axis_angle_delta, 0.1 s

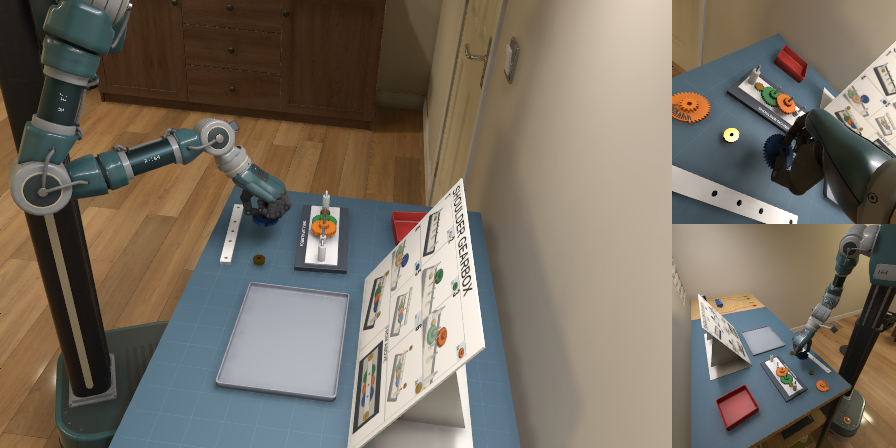R 342 -213 58, 0 0 -100, 93 -36 0, 7, tips 18 30 106, 18 59 108, 7 44 68, -9 40 60, -20 39 55. Base. Camera 85 -1275 801, 30 77 -57, 94 -32 7

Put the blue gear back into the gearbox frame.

position: 2.7 -1.6 3.3; rotation: 0.19 0.96 0.22 0.1; gripper: 0.0; thumb: -0.1 0.2 -0.2; index: 0.2 -0.8 -0.4; middle: 0.0 0.0 -0.3; ring: 0.0 0.0 -0.2; little: 0.0 0.0 -0.1
